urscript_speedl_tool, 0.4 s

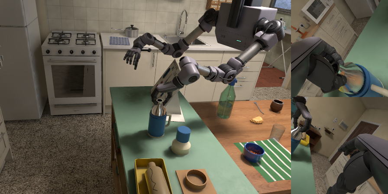R -35 502 1384, -12 82 -56, -17 -57 -80, 96, tips 15 -13 123, 26 104 125, 5 106 125, -16 106 122, -40 103 103. L 125 564 1032, -12 99 -4, 95 10 -30, 26, tips 13 -30 123, 22 -68 125, 5 -73 127, -12 -64 122, -32 -65 109. Base. Camera 1582, 4 46 89, 100 -8 0

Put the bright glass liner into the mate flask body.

speedl(in_tool([0.000, 0.000, 0.000, 0.00, 0.00, 0.00]), a=5) # right
rq_move(0) # right
set_thumb([0.000, 0.000, 0.000]) # right
set_index([0.000, 0.000, 0.000]) # right
set_middle([0.000, 0.000, 0.000]) # right
set_ring([0.000, 0.000, 0.000]) # right
set_little([0.000, 0.000, 0.000]) # right
speedl(in_tool([0.002, 0.003, 0.025, 0.00, 0.00, 0.00]), a=5) # left
rq_move(225) # left
set_thumb([0.004, -0.001, -0.001]) # left
set_index([0.000, 0.000, 0.000]) # left
set_middle([0.000, 0.000, 0.000]) # left
set_ring([0.000, 0.000, 0.000]) # left
set_little([0.000, 0.000, 0.000]) # left
set_base([0.000, 0.000, 0.000])
